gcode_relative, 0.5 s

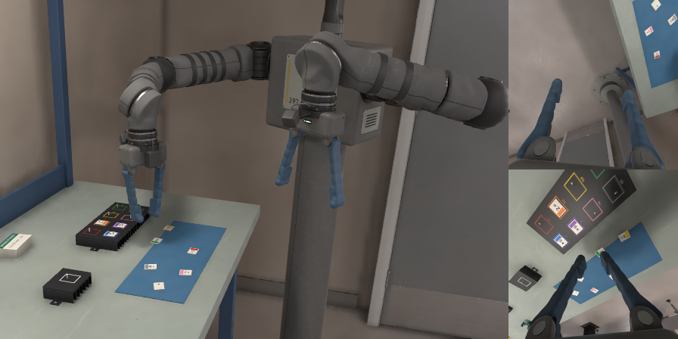R 643 -60 924, 2 8 -100, -100 4 -2, 30. L 529 296 1058, 0 0 -100, -11 -99 0, 124. Camera 1306 779 1404, -74 -59 -32, -64 77 6

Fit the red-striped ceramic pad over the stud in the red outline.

T1 G91 G1 X-29.6 Y80.1 Z-14.7 A3.9 B0.0 C-41.8 S30.2
T2 G91 G1 X0.0 Y-0.1 Z0.0
